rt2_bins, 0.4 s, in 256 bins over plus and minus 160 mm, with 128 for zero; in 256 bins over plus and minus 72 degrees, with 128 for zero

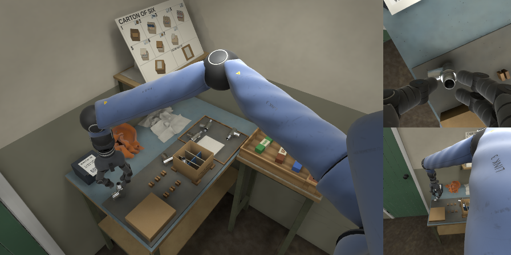R 851 54 110, -1 0 -100, -22 -97 1, 26, tips 0 -25 176, 15 24 178, -15 24 178. Base. Camera 147 194 988, 60 -45 -67, -60 -80 0

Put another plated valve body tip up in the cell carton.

0 128 128 121 128 128 128 210 128 128 128 128 128 128 128 128 128 128 128 128
